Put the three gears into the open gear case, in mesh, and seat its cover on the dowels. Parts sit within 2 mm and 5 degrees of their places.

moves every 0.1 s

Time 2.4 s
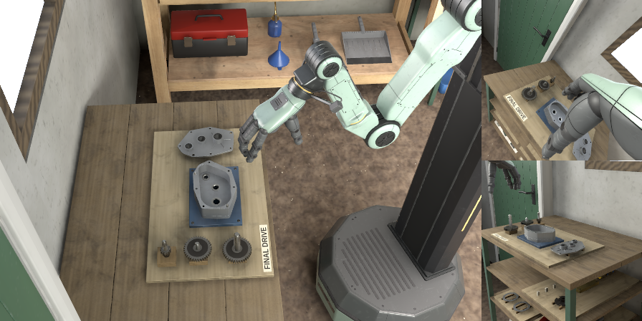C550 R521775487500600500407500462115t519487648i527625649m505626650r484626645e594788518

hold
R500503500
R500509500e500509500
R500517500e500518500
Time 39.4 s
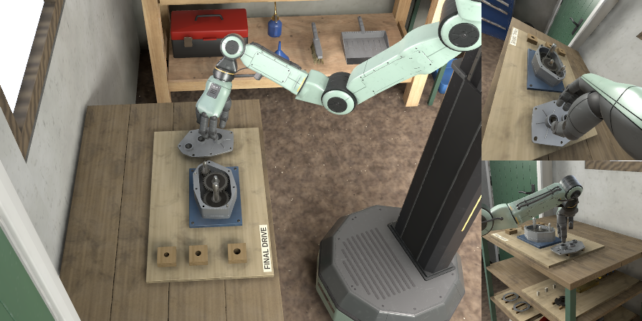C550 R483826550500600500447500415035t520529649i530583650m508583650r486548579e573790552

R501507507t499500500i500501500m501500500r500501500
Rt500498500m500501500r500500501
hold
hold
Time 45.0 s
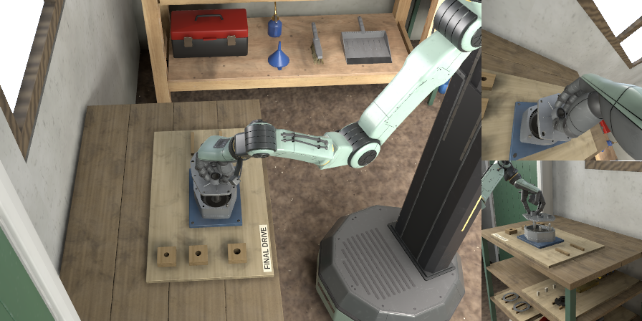C550 R483807489501600510415496553023t520536648i532577650m507579649r486551567e579792504

hold
hold
R500499500
hold
R500501501500501500500
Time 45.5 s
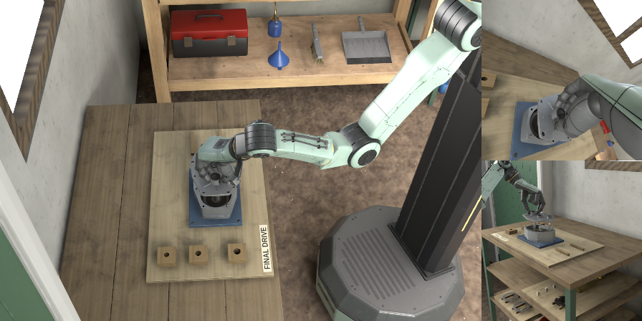C550 R483807489501600510415496552023t519536648i532577650m507579649r486551567e579792504

R499502502499502499500
R499504501
R500506500
R501509500
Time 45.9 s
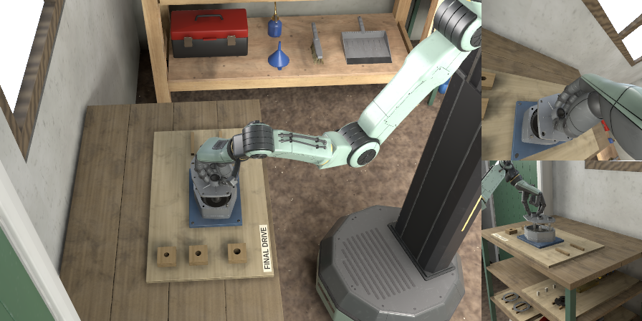C550 R483809489503600508416498554023t519536648i532577650m507579649r486551567e579792505

R501510500
R500510500
R500511500
R500511500
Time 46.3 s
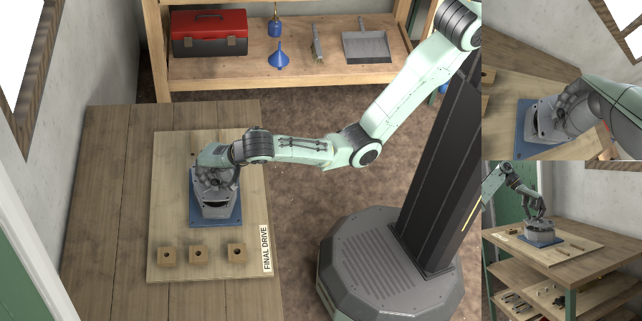C550 R483814489502600508416498554023t520536648i532577650m507578649r486551567e580793505

R500511500
R500509500t505527490i496483494
R500508500
R500507500
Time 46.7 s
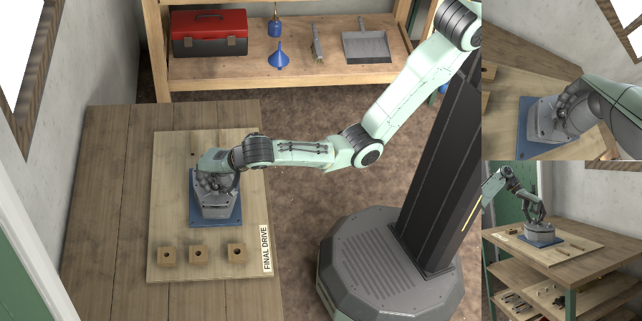C550 R483819489503600508416498554023t520536648i531577650m507578649r486551567e582795506

R501507500
R501506500
R500505500
hold
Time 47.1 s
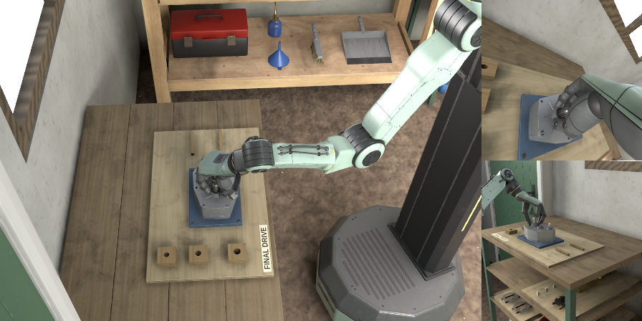C550 R483822489502600509416497554023t521536648i531577650m507578649r486551567e583795506

hold
R500502500t503521494i498486496m500492497
Rt501507498i499495499m500497499
Rt500499500i500501500m500501500
hold
Ri500501500m500501500
Rt500499500i500501500m500501500
Rt500497500i500503500m500503500
Rt500495500i499504500m500504500
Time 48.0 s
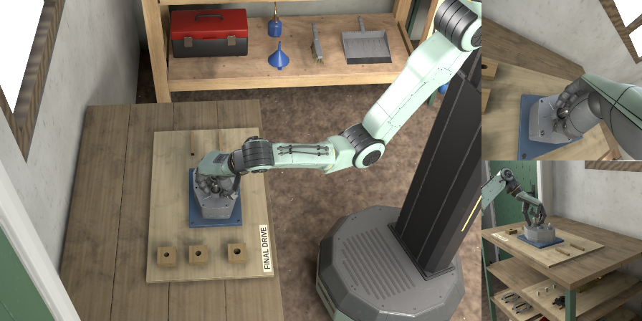C550 R483822489502600509416497554029t520533648i531581650m507582649r486551567e582795506

Rt501495500
Rt501495501i500501500m500501500
R501500500m500498500
R501493500t501496501
R501483500
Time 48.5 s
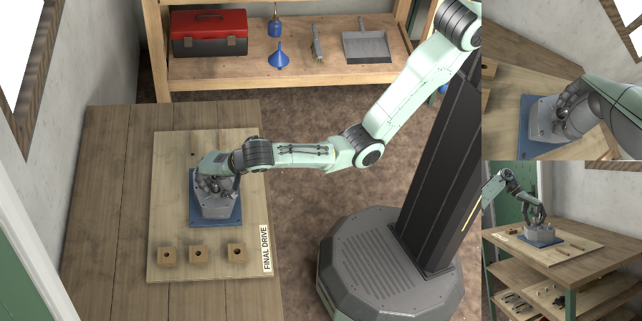C550 R483821489502600509416497554036t521528649i531583650m507582649r486551567e582795506

R501468500t499500500i500501500m501500500r500498505
R505458501m501501501r500497507
R515456501t498501500r500498509
R524461501m500501500r500499507
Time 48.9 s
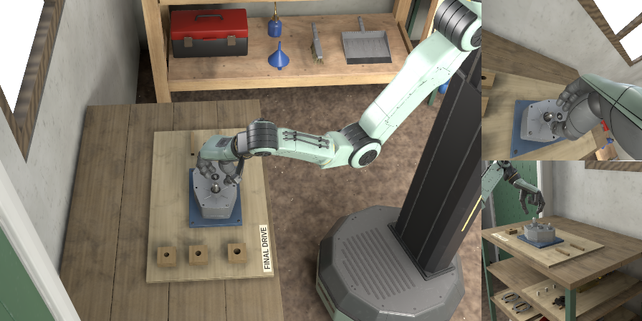C550 R486804490502600508416497554036t520528649i531584650m508583650r486548574e579792504

R526470501m500501500
R523481502r500500502
R513491501r500500501
Rr500500501
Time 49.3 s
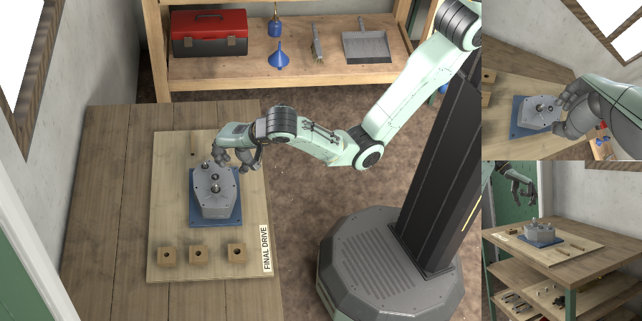C550 R496795490501600508416497554037t519528649i531584650m508584650r486548579e581793503

R500501500
hold
R500500501500500500500
hold
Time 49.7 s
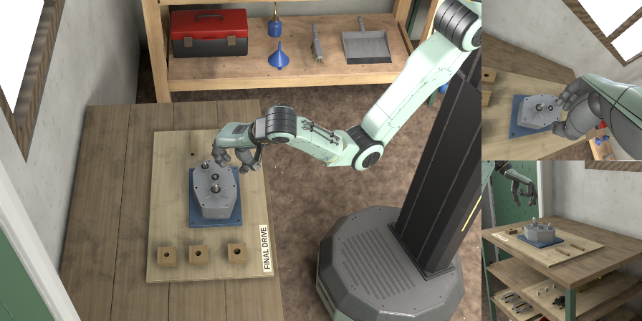C550 R496795490502600509416497554037t519528649i531584650m508584650r486548579e581793503

hold
hold
hold
hold
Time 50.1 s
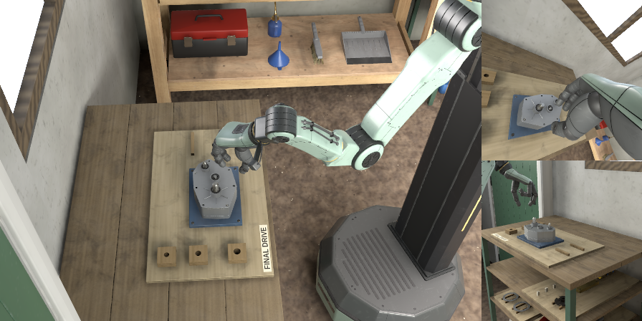C550 R496795490502600509416497554037t519528649i531584650m508584650r486548579e581793503

hold
hold
hold
hold
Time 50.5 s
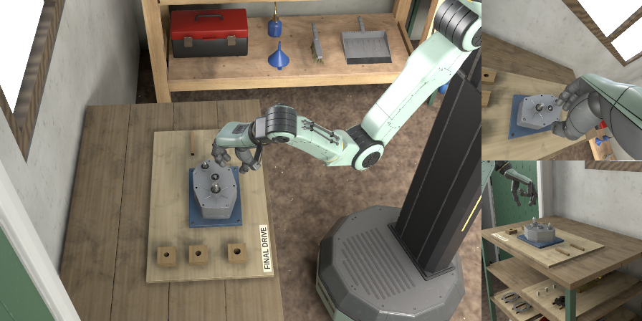C550 R496795490502600509416497554037t519528649i531584650m508584650r486548579e581793503

done
